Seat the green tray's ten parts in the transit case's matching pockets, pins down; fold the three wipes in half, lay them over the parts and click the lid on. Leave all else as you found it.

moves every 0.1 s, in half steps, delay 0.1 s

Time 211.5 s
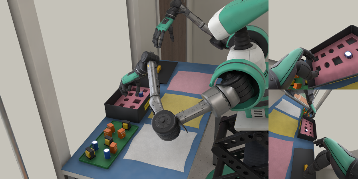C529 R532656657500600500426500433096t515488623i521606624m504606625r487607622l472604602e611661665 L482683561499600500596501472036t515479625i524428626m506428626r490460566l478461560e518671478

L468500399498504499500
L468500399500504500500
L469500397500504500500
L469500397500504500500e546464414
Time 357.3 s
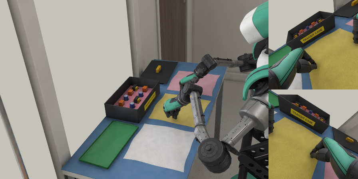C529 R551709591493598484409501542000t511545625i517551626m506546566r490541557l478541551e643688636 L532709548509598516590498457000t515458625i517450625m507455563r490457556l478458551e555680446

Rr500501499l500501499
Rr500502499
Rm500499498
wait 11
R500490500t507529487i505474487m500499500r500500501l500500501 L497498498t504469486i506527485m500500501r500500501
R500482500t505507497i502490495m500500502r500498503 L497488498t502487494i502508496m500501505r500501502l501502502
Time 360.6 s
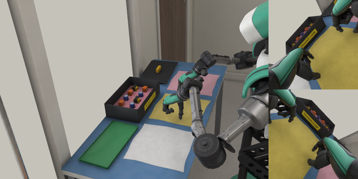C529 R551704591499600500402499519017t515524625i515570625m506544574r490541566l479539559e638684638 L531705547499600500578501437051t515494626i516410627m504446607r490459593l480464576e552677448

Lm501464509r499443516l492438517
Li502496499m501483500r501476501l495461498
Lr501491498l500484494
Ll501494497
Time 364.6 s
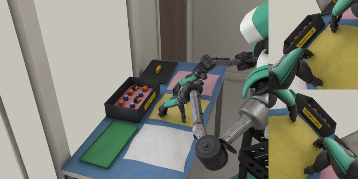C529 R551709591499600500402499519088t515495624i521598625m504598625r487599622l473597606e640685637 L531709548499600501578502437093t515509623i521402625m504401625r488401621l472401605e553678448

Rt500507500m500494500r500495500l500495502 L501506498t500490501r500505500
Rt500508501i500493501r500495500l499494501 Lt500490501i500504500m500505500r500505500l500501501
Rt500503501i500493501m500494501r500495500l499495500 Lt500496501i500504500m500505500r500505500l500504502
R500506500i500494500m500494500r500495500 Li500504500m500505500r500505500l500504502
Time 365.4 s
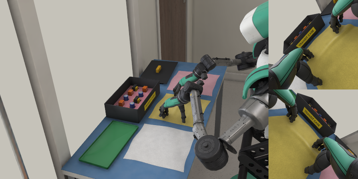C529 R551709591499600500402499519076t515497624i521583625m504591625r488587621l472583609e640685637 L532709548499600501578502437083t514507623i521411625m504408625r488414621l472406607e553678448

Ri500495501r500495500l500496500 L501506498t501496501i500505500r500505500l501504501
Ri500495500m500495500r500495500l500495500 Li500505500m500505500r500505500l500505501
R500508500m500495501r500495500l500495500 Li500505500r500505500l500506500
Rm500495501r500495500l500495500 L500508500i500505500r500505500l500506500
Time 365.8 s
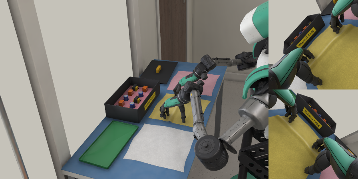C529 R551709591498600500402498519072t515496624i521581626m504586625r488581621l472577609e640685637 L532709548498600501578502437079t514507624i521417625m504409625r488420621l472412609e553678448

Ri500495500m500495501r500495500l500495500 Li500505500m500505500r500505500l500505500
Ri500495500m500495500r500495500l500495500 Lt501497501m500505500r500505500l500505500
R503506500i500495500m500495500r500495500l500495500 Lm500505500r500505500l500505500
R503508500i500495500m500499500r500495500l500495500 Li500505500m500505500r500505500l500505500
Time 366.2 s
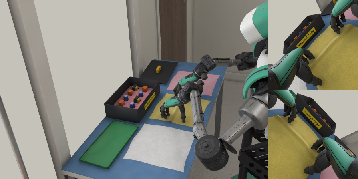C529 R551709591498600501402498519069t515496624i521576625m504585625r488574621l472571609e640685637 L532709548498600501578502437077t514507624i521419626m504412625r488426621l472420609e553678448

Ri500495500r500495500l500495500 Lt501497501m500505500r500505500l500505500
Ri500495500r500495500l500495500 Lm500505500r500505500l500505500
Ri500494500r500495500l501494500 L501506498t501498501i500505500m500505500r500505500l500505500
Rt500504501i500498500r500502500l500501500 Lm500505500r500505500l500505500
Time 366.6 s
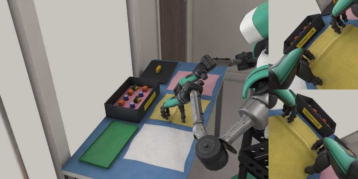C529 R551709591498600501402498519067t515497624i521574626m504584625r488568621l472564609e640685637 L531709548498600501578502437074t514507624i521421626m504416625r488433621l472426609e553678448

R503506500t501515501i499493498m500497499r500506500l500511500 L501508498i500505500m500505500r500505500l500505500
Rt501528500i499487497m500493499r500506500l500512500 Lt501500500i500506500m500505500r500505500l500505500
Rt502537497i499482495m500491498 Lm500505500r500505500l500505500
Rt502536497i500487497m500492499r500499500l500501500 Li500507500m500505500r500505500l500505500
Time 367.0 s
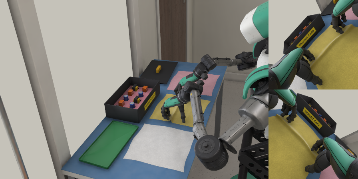C529 R552709591499600500402499519053t514504625i521565624m504579625r488573622l472573609e640685637 L532709548498600501578502437069t514506624i521423626m504421625r488439621l472432609e553678448

Rt503533493i500487497m500489498r500493500l500494500 Li500507499m500505500r500505500l500505500
Rt502524493i500487498m500487499r500488500l500489500 Li500503499m500505500r500505500l500505500
Rt502516494i499487498m500488499r500487500l500487500 L501508498m500505500r500505500l501505500
R500502500t501510497i499488498m500490500r500489500l501489500 Lm500505500r500505500l501505500
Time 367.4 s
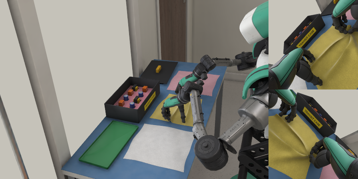C529 R551709591499600500402499519004t517539619i521551622m504566623r488564622l472566610e640685637 L531709548498600501578502437067t514508624i521426625m504427625r488445622l472439609e553679448

R500504500t501510496i499487496m500492499r500491500l501491500 Lr500505500l500505500
R500506500t501510497i499486496m501493499r500492500l500492500 Lt500493501i500502500m500502499r499489500l500492500
Rt502512496i499485495m501493499r500493500l500493500 Lt501480502i500508498m500505498r500484500l500488500
R503508500t502513495i498485494m500494500r500494500l500494500 L501506498500500497500t501468502i500514497m500508497
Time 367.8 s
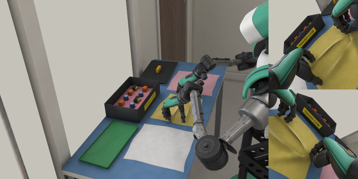C529 R551709591498600501402498519000t515541620i522546624m504555622r488552622l472554610e640685637 L532709548498600501578502437063t514506624i521428625m504428625r487444622l472438609e553678448

Rt503516494i496485493m500494500r500495500 L498506499t502464500i500514496m500509497l500496500
R501508498t504518493m500494499 Lt502467499i500510498m500506499r500499500l500501500
Rm500494499 Lt502473497m500504500r500502500l500502500
Rt505518492m500494498 L495508504t502474495i500506499m500506500r500504500l500504500
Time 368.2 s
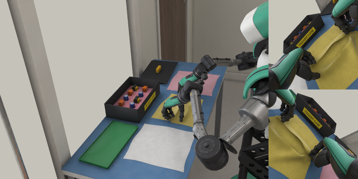C529 R551709591498600501402498519000t512543620i521544623m504551623r487547622l472549610e640685637 L532708547500600500578500437031t514486626i521443621m504438623r488433622l472432609e553678448

Rm500493498 Lt503469490i499517497m500517498r500509500l500509500
Rt506518492 L496504502r500514500l500514500
L500502500i499514498m501514499r500516500l500515500
Lt502490496i499514496m501509499
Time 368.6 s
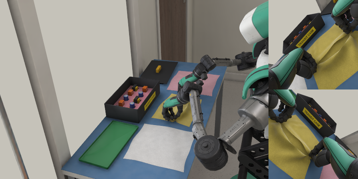C529 R550709591498600501402498519000t512543620i521544623m504550624r487547622l472549610e640685637 L531709548500600501578501437000t515461620i520453622m504453622r487445622l472444610e553679448

Rm501494497 L502504501t503488496i499515495m501507499
Rm501493497 L500508500t503484494i499515493
Lt503482493
Lt503480492
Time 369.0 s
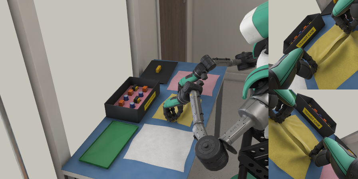C529 R551709591498600501402498519000t511544620i521543623m503550624r487547622l472549610e640685637 L531709548499600501578502437000t515464621i521457623m506459622r488454622l472451609e553679448

hold
R502506501
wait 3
R502504501 L502504501
R502498501 L502500501
R502494501t506517492 L502494501
R502488501 L502488501
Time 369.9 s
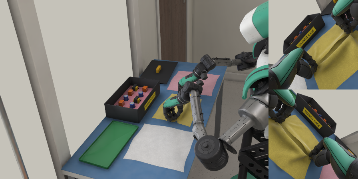C529 R551709591499600501402499519000t511545620i521542622m503550624r487547622l472549610e640685637 L531709548499600501578501437000t515463621i521456623m506458623r488454622l472451609e553679448

R502482501 L500482500
R500480500 L501480498
R501482498 L500480500
R501482498 L500480500
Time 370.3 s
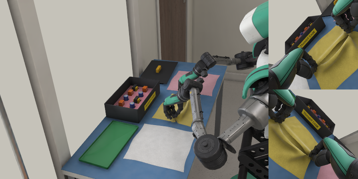C529 R551705591499600500402499519000t511545620i521542622m503550624r487547622l472549610e639685638 L532706548499600501578501437000t515463621i521456623m506458623r488454622l472451609e552678448

R500482500 L500482500
Li498511494m498499498r500496500l500498500
Li498510494l501496500
Lr500496500
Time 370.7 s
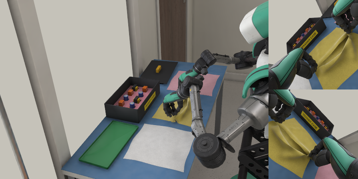C529 R551702591499600500402499519000t511545620i521542622m503550624r487547622l472549610e638684638 L532703548499600501578501437000t515462621i521455624m505457622r488452622l472450609e551677449

Lt503485494i498510494m500500499r500497500l500497500
Lt501496499i499500499m499492502r499492501l499493501
R500502500 L501500498t500513503i501483502m500477505r500484501l498483501
R500506500 Lt500521504i502475502m499476504r500482500l499482500
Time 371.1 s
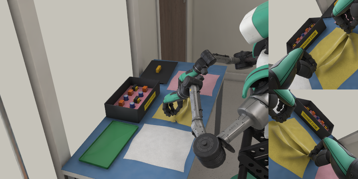C529 R551703591499600500402499519000t511545620i521542622m503550624r487547622l472549610e638684638 L532703548499600501578501437000t515460620i520451624m504451623r487445622l472443610e551677449

R501510498 L504500498t500521503i501480501m501480501r501487499l501483499
R503510500 L504500498i499485500m501489499r500492499
R502512501 L504500498r500494500
R500512500 L504500498t500501500i499496500r500496500
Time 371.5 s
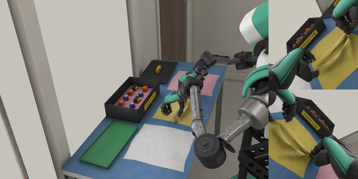C529 R551704591499600500402499519000t511545619i521542622m503550624r487547622l472549610e638685638 L532703547499600501578501437039t515481624i522427626m504427625r488428622l472424609e552677448

R500512500 L504500498
R501510498 L502500497i500501500
R501508498 L502500497
R501506498
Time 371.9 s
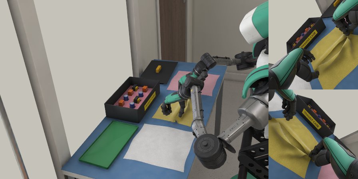C529 R551707591499600500402499519000t511546619i521542622m503550624r487547622l472549610e639685637 L533703547499600501578501437041t515481624i521425626m504426625r488425622l472423609e552677448

R500504500
hold
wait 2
Rt506514494i498490495m501494497r500501500
Rt505503499i500502500m500503499r499509501l498508501
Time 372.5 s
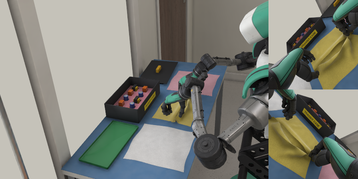C529 R551708591499600500402499519000t511546619i521542623m503550624r487547622l472549610e640685637 L533703547499600501578501437041t515481624i521426626m504426625r488425622l472423609e552677448

Rt504484504i501519503m499515501r499521501l498519501 L502502501
Rt503474505i501531503m500522501r500525500l499525500
Rt504474505i501526502r500520500l501516499
Rt501485502i499516500m501511500r501510499
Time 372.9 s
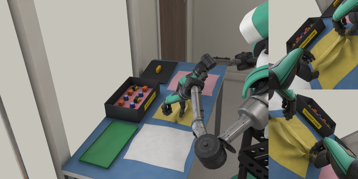C529 R551708591499600500402499519022t514528624i522563626m503567625r487569623l470570611e640685637 L533703547499600501578501437041t515481624i521426626m504425625r488425622l472423609e552677448

Ri499506499m501505500l502504499
hold
Ri500502500
hold
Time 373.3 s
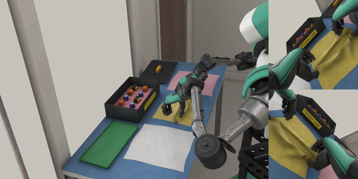C529 R551708591499600500402499519040t515519625i521574625m504574625r488575622l473576609e640685637 L533703547499600501578501437041t515481624i521426626m504425625r488425622l472423609e552677448

L501500498
L501502498
L501506498
R503498500 L500510500
L500510500499500502500
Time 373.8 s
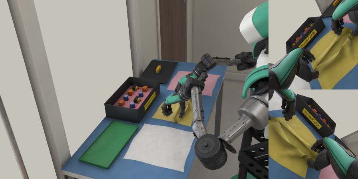C529 R551708591499600500402499519041t515519625i521574625m504574625r488575622l473576609e640685637 L533704547499600501578501437041t515481624i521426626m504425625r488425622l472423609e552677448

L503510500
L503510500
L503508500
L501506498
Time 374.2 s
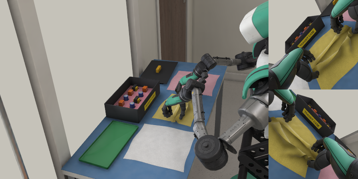C529 R551707591499600500402499519041t515519625i521574625m504574625r488575622l473576609e640685637 L533706547499600501578501437041t515481624i521426626m504425625r488425622l472423609e553678447

L501504498
L500504500
hold
hold
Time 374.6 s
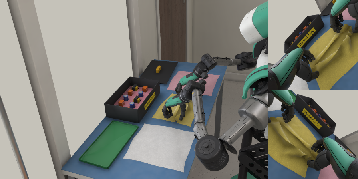C529 R551707591499600500402499519041t515519625i521574625m504574625r488575622l473576609e640685637 L534707547499600500578501437041t515481624i521426626m504425625r488425622l472423609e553678447

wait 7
R501498498
R500498497
R499500494
R498500493498500499500 L500500497
R497498490
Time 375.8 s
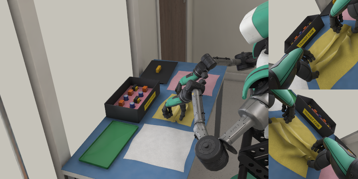C529 R551707590499600500402499519041t515519625i521574625m504574625r488575622l473576609e639686637 L534707547499600501578501437041t515481624i521426626m504425625r488425622l472423609e553678447

R497498490
R497500490 L500500500501500498500
R498500493
R499498494
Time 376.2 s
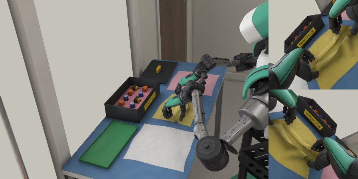C529 R551707588499600500402499519041t515519625i521574625m504574625r488575622l473576609e638686636 L534708546499600501578501437041t515481624i521426626m504425625r488425622l472423609e553678447

hold
R500498497
hold
hold
R500500500
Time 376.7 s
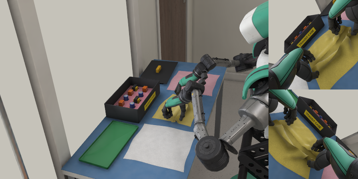C529 R550707588499600500402499519041t515519625i521574625m504574625r488575622l473576609e637687636 L533708546499600501578501437041t515481624i521426626m504425625r488425622l472423609e553678447

hold
R500502500 L501502498
R500504500 L501504498
R500504500 L500504500
R501504498 L500504500
R501506498 L500504500
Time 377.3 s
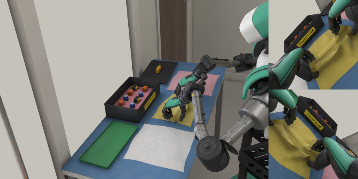C529 R550708588499600500402499519041t515519625i521574625m504575625r488575622l473576609e637687636 L533708546499600501578501437041t515481624i521426626m504425625r488425622l472423609e554678446

R500506500 L500506500
R500506500 L500506500t500499501
Rt500501500
R500506500 Lt501499501
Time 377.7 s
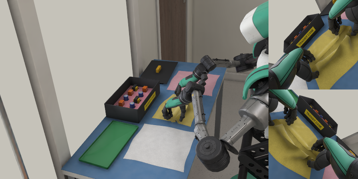C529 R551708587499600500402499519041t515519625i521574625m504575625r488575622l473576609e638687635 L534709546499600501578501437040t514481624i521426626m504425625r488425622l472423609e554679446

hold
Rt501501499
hold
Rt501498500i500503500m500502500r500503500l500503500 Lt501502500i500498500m500498500r500497500l500497500
Rt501492500i500509500m500509500r500508500l500508500 L498506499t501509500i500492500m500492501r500492500l501494500
Rt500484500i500517500m500517500r500513500l500514500 L500504500t502517500i500487500m500487501r500487500l500487499
Rt501476499i500524498m500524499r500515500l500515498 L501504498t502525499i500483500m500484500r500485500l500486498
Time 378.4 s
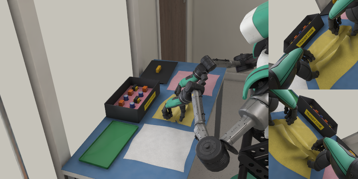C529 R550709587499600500402499519043t515518624i521576625m504577625r488578622l473580609e638687636 L533709546500600501578501437043t515481624i521423626m504423625r488422622l472420609e554679447

Rt501470498i500529497m500522499r500517499l500514496 Lt502529498i500485500m500483500r500484500l500485496
Rt501471496m500524498r500515499l500513494 Lt501533493i500486500m500482500r500486500l500487495
R503502500t501474493i500506500m500511500r500514500 Lt501526492i500491500m500486500r500490500l500490495
Rt500490496i500499501m500507500l500506497 L500504500t499507498i500494499m500486499r500492500
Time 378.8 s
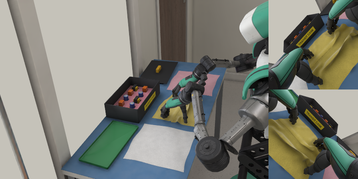C529 R550709587499600500402499519096t516489623i521608623m504603624r487598622l472598605e638687635 L534709546499600501578501437093t517512623i521402626m504405626r488402622l472402606e554679446

R499502502t499504501i500497501m500499501r500504500 Lt499493503i500496499m500491499
R500504500t499510504 Lt499488505m500493499
R500506500m500498501 L500504500l499498499
Lm499498499
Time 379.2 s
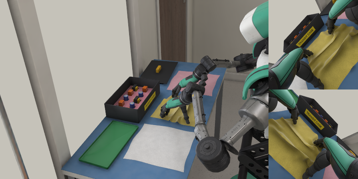C529 R550709587499600500402499519096t516483621i521606624m504609625r487607622l472604602e638687636 L534709546499600501578501437096t516516622i521396625m504392625r488395622l473398604e554679446

Rt500502501m500498501 Lt499496501
Rm500497501 Lm500501500
Rt499502501 L500504500t500495502m500503501
R503506500m500497501 Lm500504501
